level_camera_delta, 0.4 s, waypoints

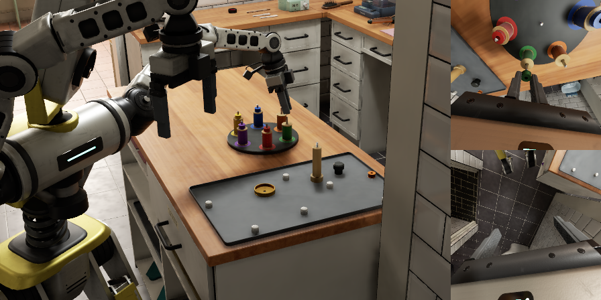R -84 416 1002, 0 100 0, 60 0 80, 110. L 148 731 1798, 25 97 -7, 26 0 97, 19. Base. Camera 848, -2 43 90, 100 5 0

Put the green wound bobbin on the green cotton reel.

R500500500 L500514500500500500494 B500500500
